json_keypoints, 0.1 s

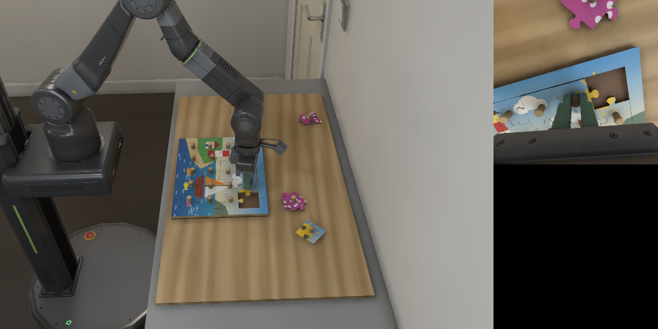R 566 -177 40, 0 0 -100, -21 -98 0, 12. Base. Camera 522 -1129 975, 3 74 -67, 100 -5 -1
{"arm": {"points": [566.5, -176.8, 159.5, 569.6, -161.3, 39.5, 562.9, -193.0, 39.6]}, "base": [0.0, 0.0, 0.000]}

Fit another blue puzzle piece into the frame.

{"arm": {"points": [566.4, -176.2, 157.8, 568.3, -166.6, 37.7, 564.1, -186.5, 37.8]}, "base": [0.0, -0.1, 0.000]}
